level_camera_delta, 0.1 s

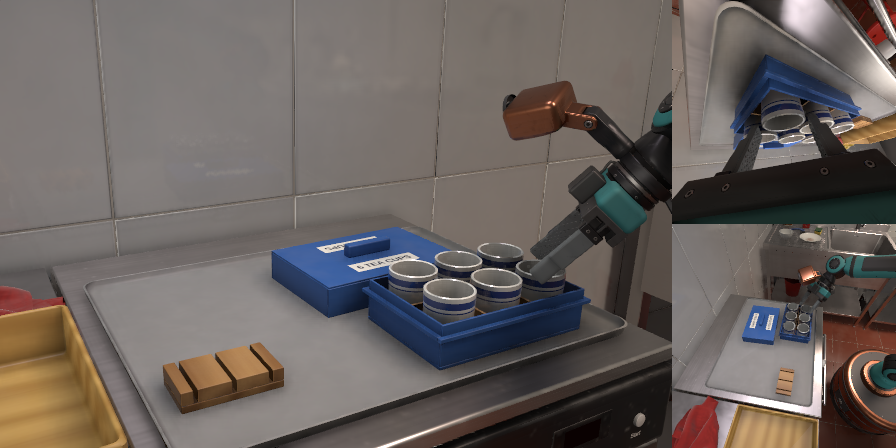R 247 274 737, -63 75 18, -27 -1 -96, 65. Camera 1211, 0 30 95, 100 -2 0

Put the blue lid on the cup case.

R469478517500512499523
